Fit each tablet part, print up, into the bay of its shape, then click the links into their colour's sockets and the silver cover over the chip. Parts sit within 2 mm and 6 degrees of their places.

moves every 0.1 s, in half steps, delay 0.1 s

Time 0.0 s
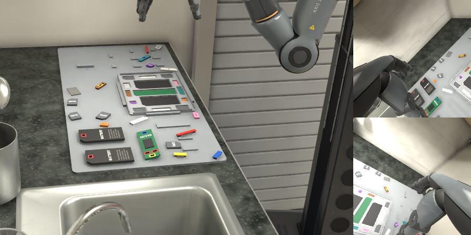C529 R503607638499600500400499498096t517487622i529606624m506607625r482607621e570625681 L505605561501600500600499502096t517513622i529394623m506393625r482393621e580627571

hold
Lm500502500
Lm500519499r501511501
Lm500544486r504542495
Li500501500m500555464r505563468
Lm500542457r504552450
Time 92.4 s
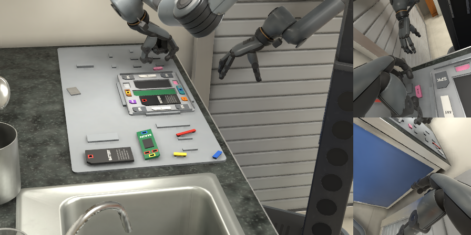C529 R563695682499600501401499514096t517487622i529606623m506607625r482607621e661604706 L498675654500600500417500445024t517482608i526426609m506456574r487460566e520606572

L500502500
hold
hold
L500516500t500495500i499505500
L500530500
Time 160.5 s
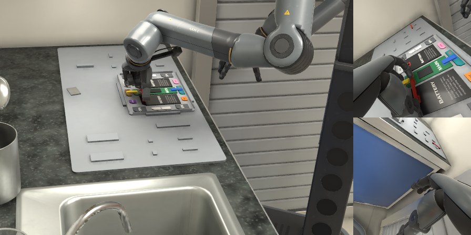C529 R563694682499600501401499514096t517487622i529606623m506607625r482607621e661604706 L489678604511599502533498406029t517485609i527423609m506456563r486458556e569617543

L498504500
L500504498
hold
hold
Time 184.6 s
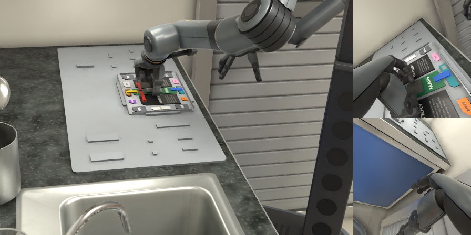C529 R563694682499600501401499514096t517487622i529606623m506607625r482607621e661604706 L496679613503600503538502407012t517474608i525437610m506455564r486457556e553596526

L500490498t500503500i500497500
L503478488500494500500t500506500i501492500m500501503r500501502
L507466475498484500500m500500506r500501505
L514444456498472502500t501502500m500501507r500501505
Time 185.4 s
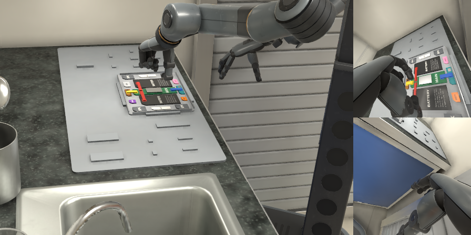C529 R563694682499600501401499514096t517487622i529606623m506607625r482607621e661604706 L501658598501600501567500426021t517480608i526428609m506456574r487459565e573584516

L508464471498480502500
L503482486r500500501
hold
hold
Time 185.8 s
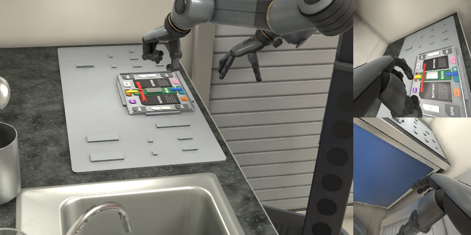C529 R563694682499600501401499514096t517487622i529606623m506607625r482607621e661604706 L502653594500600500573500432021t517480608i526428609m506456575r487460566e579582515

hold
hold
hold
hold
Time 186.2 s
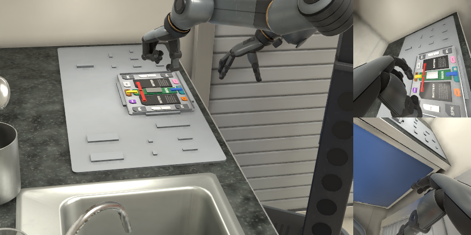C529 R563694682499600501401499514096t517487622i529606623m506607625r482607621e661604706 L502653594500600500573500432021t517480608i526428609m506456575r487460566e579582515

hold
hold
hold
hold
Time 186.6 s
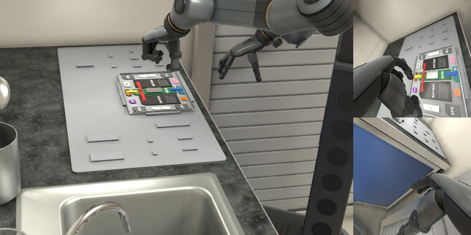C529 R563694682499600501401499514096t517487622i529606623m506607625r482607621e661604706 L502653594500600500573500432021t517480608i526428609m506456575r487460566e579582515

done
